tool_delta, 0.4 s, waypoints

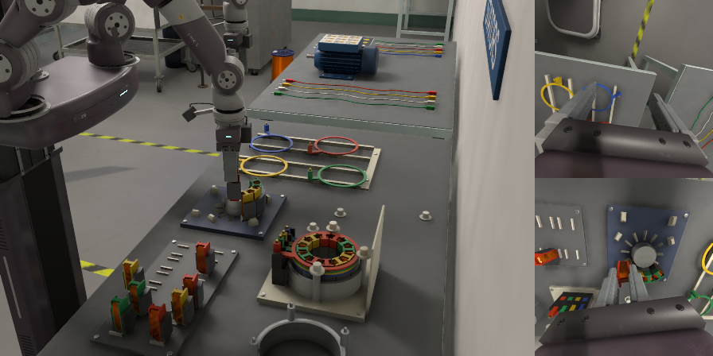R -83 561 1116, 0 100 0, 4 0 100, 21. L -94 498 1669, 0 100 0, 30 0 95, 94. Base. Camera 687, 0 46 89, 100 1 0

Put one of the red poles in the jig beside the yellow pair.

R499506551500500500490 L500500500 B500500500
